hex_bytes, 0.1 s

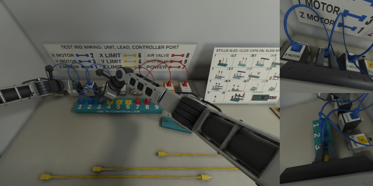R -200 455 374, -66 75 0, 0 -1 100, 13. L -399 456 492, 0 59 81, 100 0 0, 14. Base. Head 0 48. Camera 530, 0 74 67, 100 0 0

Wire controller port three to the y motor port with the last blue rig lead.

800800800800800800FFC800800800800800800FFF800800800800800
